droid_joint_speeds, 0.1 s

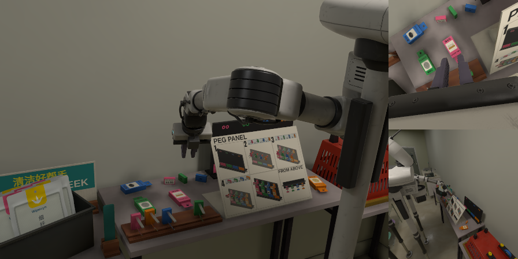R joints -99 109 103 119 79 40 1, 660 256 200, 47 -14 -87, -28 -96 0, 18. Torso joints 630. Base. Camera -387 771 702, 84 -43 -34, -44 -90 4

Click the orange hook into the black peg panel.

[0.01, 0.00, 0.00, 0.00, 0.01, 0.00, -0.01, 0.84, 0.000, -0.001, -0.052, 0.33]
